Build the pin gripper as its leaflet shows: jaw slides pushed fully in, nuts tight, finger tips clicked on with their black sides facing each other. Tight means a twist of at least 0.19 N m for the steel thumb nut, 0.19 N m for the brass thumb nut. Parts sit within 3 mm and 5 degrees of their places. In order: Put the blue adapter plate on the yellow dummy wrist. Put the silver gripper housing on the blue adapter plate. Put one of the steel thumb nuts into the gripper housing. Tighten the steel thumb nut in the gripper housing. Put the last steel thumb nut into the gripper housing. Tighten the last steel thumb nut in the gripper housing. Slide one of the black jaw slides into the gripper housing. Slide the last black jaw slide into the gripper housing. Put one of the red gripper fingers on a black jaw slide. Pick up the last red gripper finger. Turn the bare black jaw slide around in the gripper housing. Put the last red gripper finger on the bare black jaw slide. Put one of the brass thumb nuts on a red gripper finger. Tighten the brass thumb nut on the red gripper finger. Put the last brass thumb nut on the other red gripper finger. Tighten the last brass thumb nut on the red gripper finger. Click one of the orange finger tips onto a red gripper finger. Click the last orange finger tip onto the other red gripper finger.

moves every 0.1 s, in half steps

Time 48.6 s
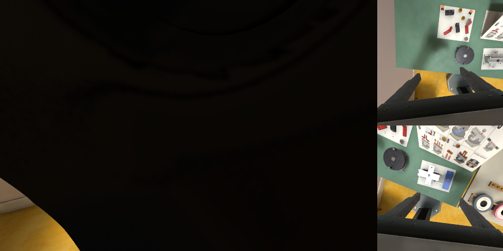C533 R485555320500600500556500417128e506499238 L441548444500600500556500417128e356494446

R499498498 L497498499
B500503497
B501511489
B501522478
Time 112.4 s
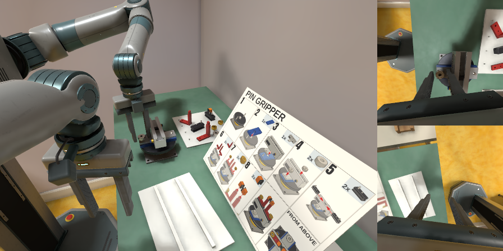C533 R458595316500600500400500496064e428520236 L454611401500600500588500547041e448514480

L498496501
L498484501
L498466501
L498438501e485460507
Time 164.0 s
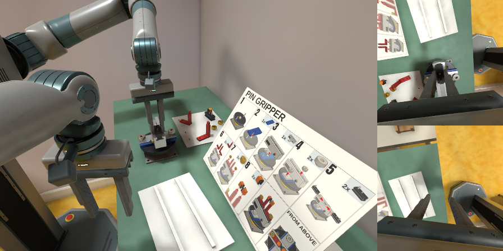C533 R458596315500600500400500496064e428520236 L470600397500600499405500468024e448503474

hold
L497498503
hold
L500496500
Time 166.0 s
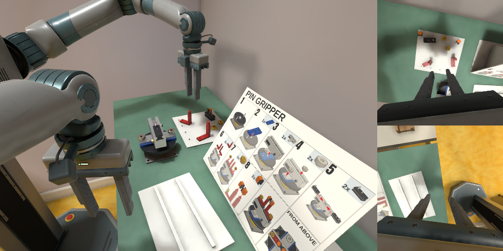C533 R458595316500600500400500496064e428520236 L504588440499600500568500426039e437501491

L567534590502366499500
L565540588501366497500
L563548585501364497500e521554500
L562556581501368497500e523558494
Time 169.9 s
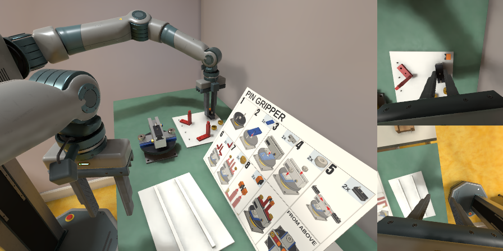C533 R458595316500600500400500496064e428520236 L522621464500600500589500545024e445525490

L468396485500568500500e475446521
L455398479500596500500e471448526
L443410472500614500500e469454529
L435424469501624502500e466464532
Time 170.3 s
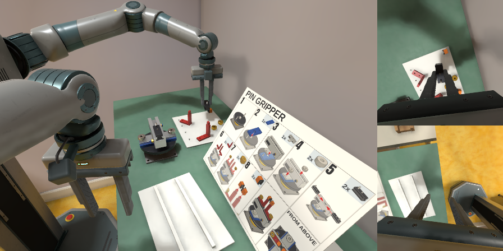C533 R458595316500600500400500496064e428519236 L517606461501600500600499503024e440516495

L427434465501628502500e468472531
L423442464501628502500e468478531
L418450462501628502500e468482531
L416456460499630503500e469484529
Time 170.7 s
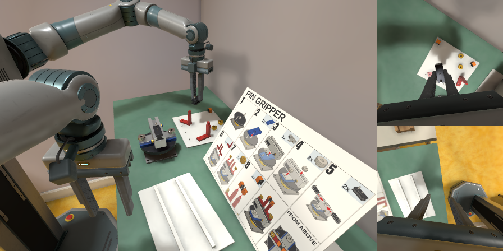C533 R458595316500600500400500496064e428520236 L505597456501600500579500439024e434512500

L413462459499630503500e473488526
L412468457499630503500e475494525
L410474456500630500500e478498522
L410478456500630500500e480500521
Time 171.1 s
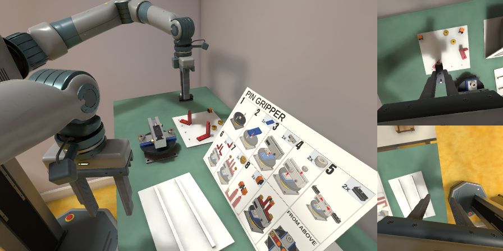C533 R458595316500600500400500496064e428520236 L492592449500600500521500402024e429510505

L410484456500630500500e483502518
L407488454501630502500e486502515
L407494454501630502500e489504512
L407498454501630502500e492506509
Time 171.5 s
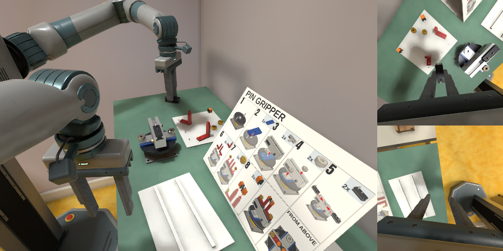C533 R458595316500600500400500496064e428520236 L479591442501600500454500411024e426510508

L405504455501622502500e496510508
L403512454501610502500e499508504
L410522458499586503500e504512501
L426532465499558503500e508514498
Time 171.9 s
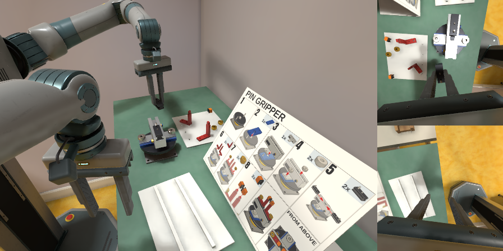C533 R458595316500600500400500496064e428520236 L465592435500600500411501454024e425511509

L448538477498534501500
L470538487
L485530492
hold
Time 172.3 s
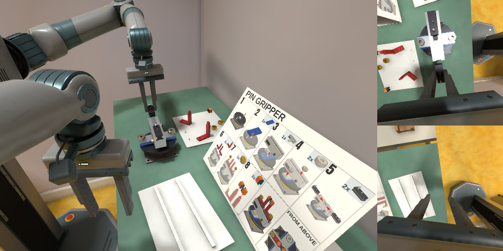C533 R458595316500600500400500496064e428520236 L459599432500600500405500468024e426514509

hold
hold
hold
L500498494
L502498487
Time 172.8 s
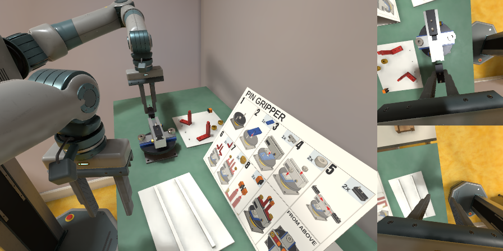C533 R458595316500600500400500496064e428520236 L458600432500600500405500468024e426515509

L506498479
L505498477
hold
hold
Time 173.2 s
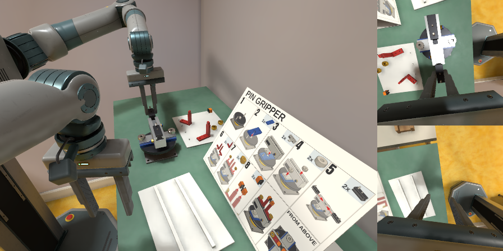C533 R458595316500600500400500496064e428520236 L460600429500600500405500468024e429514506

L499496496
hold
hold
hold
L503498484
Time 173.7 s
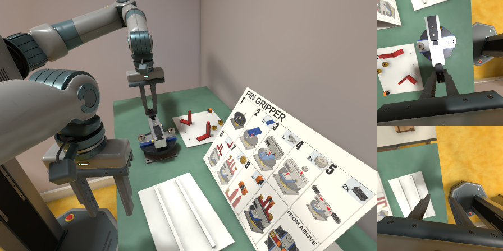C533 R458595316500600500400500496064e428520236 L460600428500600500405500468024e429514506

L508498468
L514498451
L517498442
L516498440e545490443
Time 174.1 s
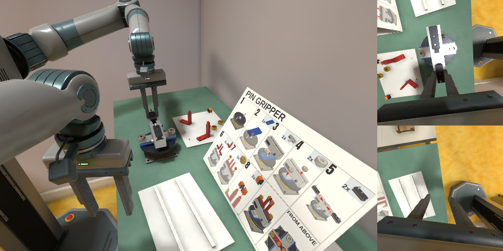C533 R458595316500600500400500496064e428520236 L462600421500600500405500468024e434514501

L515498443
L512498454
L508498468
L504498480
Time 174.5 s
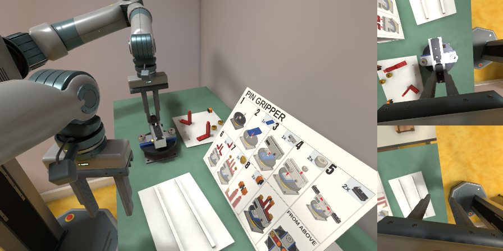C533 R458595316500600500400500496064e428519236 L464600414500600500405500468024e440512494

hold
hold
hold
hold
L499500496500500500510
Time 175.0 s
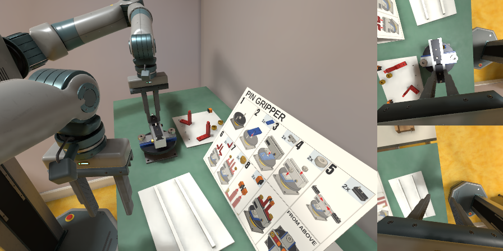C533 R458595316500600500400500496064e428519236 L464600414500600500405500468024e440512493

hold
hold
L498498501
L499494503
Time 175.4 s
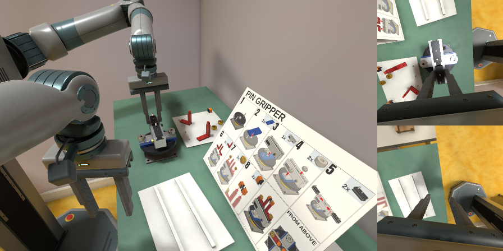C533 R458595315500600500400500496064e428519236 L465600413500600500405500468034e441512492

L499480503
L499460503
L502434508500498500500
L511414520500492500500
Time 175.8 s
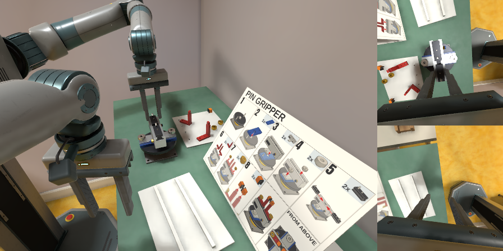C533 R458595316500600500400500496064e428519236 L465595414500600500405500467034e439510493

L527408544500482500500e464458526
L543418572500470500500
L559440597500460500500
L568466612500452500500
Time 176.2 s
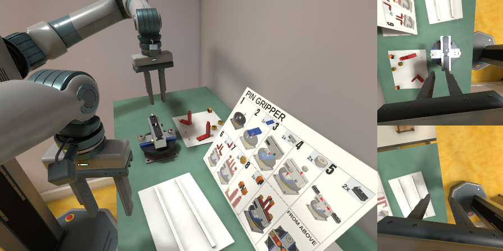C533 R458595316500600500400500496064e428520236 L470583423500600500410500456034e433505499

L575494621500450500500
L576518623500448500500e470528543
L572544617502448499500e478536537
L567564609502450499500e486538528
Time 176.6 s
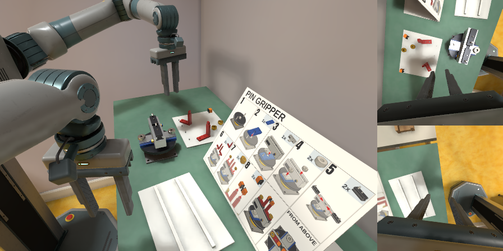C533 R458595316500600500400500496064e428520236 L482584441499600499426499433034e427509506

L554582590502456499500e497544518
L541590569501462497500e502544512
L526588546501474497500
L515580527501484497500
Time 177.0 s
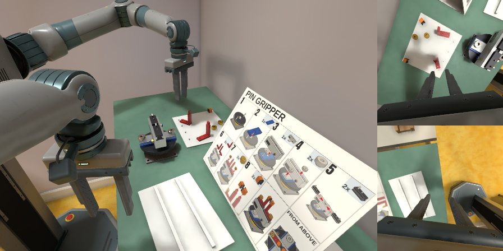C533 R458595316500600500400500496064e428520236 L490597453499600499442499419034e426515509

L506564513
L501548504
L498530501
hold
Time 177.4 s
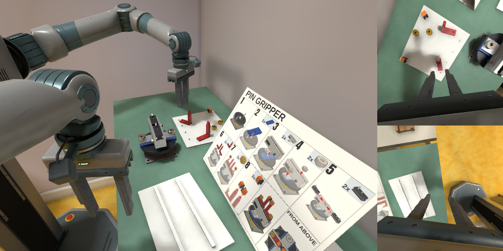C533 R458595316500600500400500496064e428520236 L491606455500600500445500417034e427520509

L498504501
hold
hold
L498518501
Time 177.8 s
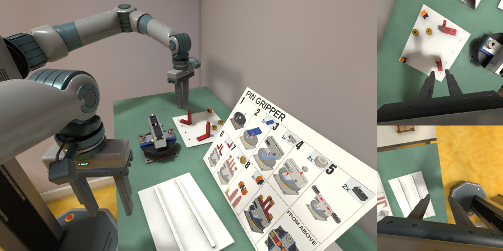C533 R458595316500600500400500496064e428520236 L491607455500600500444500417034e427520510

L498540501
L498566501
L498582501e518536490
L498586501e519534487
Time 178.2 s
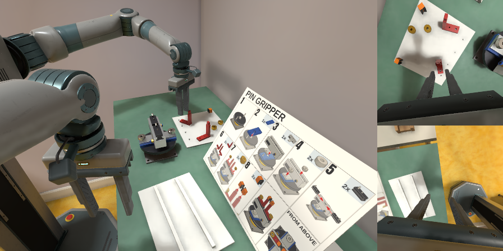C533 R458595316500600500400500496064e428520236 L491617455500600500444500417034e429524509

L497578499
L497560499
L497542499
L497524499
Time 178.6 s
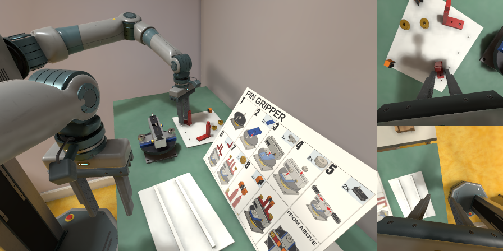C533 R458595316500600500400500496064e428520236 L491626455500600500444500417034e430528508

hold
hold
hold
hold
L498498501500500500467
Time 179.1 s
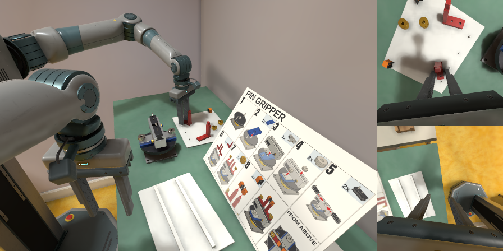C533 R458595316500600500400500496064e428520236 L491627455500600500444500417034e431529508

hold
hold
hold
L497494499
L497480499
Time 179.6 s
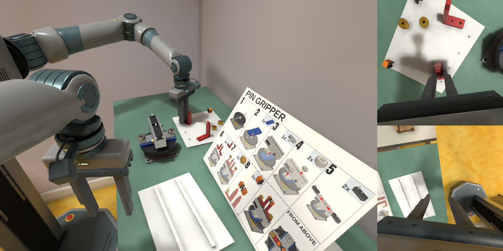C533 R458595316500600500400500496064e428520236 L491627455500600500444500417021e431529508

L497458497500502500500
L492430490500508500500
L485406480500516500500
L473392463500528500500e493450498
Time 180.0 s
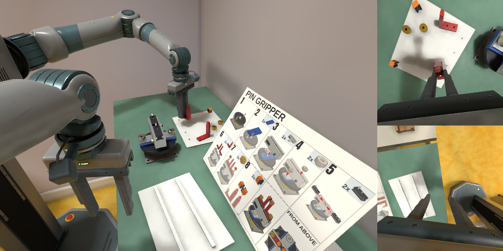C533 R458595316500600500400500496064e428520236 L490617454500600500441500420021e429526509

L460386450500538500500e496444493
L449388435500546500500e501442485
L441396422501548502500
L434406412501548502500
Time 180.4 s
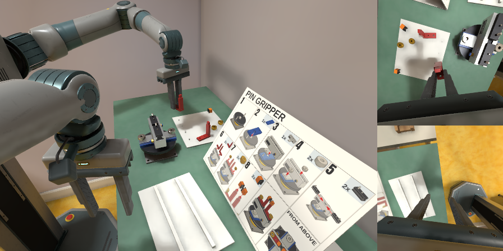C533 R458595316500600500400500496064e428520236 L483600443501600500423500436021e428517508

L429416405501548502500
L427428404501548502500
L427440404500546500500e526458456
L430454409500540500500
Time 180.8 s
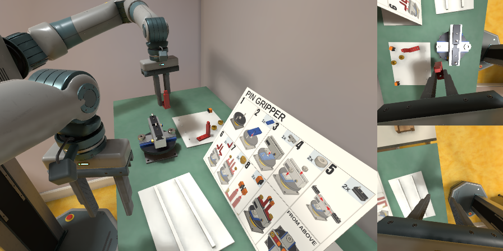C533 R458595316500600500400500496064e428520236 L472590429500600500410501457021e431510503

L437468415498530501500
L449490433499520503500
L460508450
L475522468
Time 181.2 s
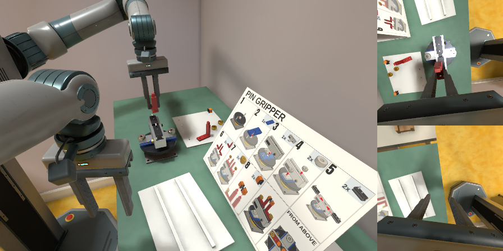C533 R458595316500600500400500496064e428519236 L465588418500600500406500467021e435506497

L486526483
hold
L496510499
hold
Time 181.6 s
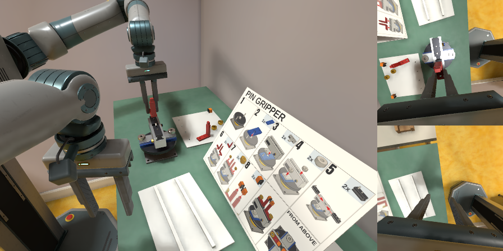C533 R458595316500600500400500496064e428519236 L464591417499600500405499468021e437508496

hold
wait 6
L498506501499502498500
L499512503
L497518503
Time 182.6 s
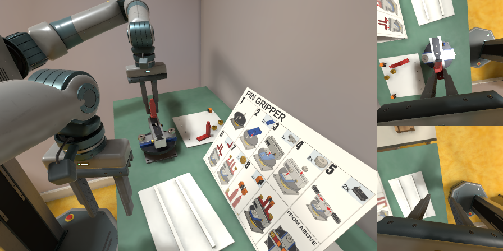C533 R458595316500600500400500496064e428519236 L464592417500600500405500468021e437509496

L498518501
hold
hold
hold
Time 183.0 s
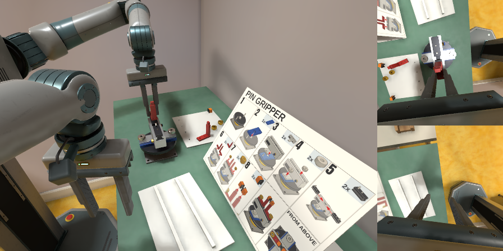C533 R458595316500600500400500496064e428519236 L464595417500600500405500468021e437510496

hold
L498506501
L498514501
L498518501e505506496
L498516501
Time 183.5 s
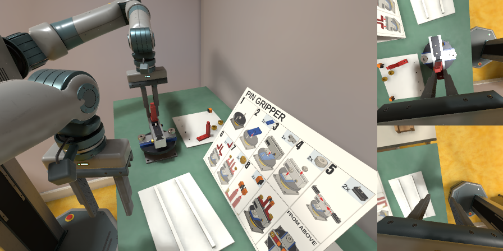C533 R458595316500600500400500496064e428519236 L464596417500600500405500468021e437511496

L498510501
hold
hold
L496502501500500500515
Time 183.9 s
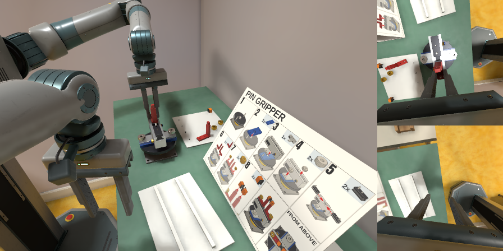C533 R458595316500600500400500496064e428519236 L464597417500600500405500468021e438511496

hold
hold
L498498501
L498494501
L498480501
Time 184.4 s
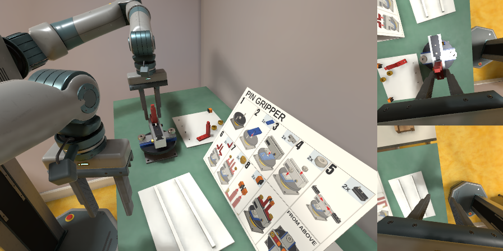C533 R458595316500600500400500496064e428519236 L464598417500600500405500468036e438511496

L500462500
L506444500500504500500
L520436502500510500500
L551438507500530500500
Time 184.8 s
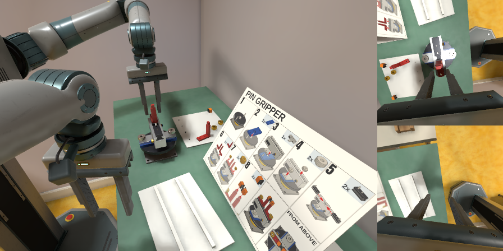C533 R458595316500600500400500496064e428519236 L465591417500600500405500470036e436508496

L582450511500550500500e509490482
L610468515500574500500
L628486517500590500500
L636504517500602500500
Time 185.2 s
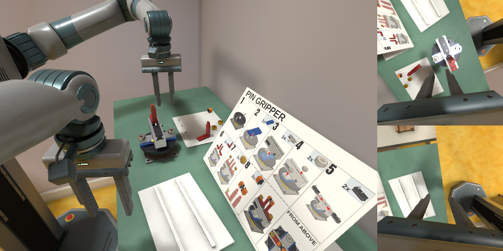C533 R458595316500600500400500496064e428520236 L479585419499600499400499502036e438508493

L638520518499606498500e544542454
L635536519501608497500
L628550519501604496500
L611564517501594496500
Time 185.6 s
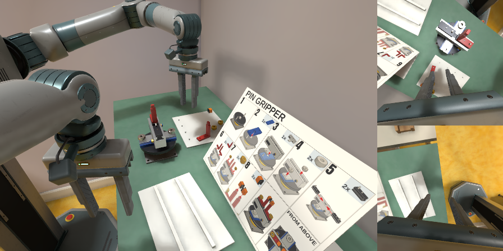C533 R458595316500600500400500496064e428520236 L500589422499600500417499556036e445515486

L590574513499580498500
L562576509499556498500e527550466
L538572507501536497500e519542475
L518560505
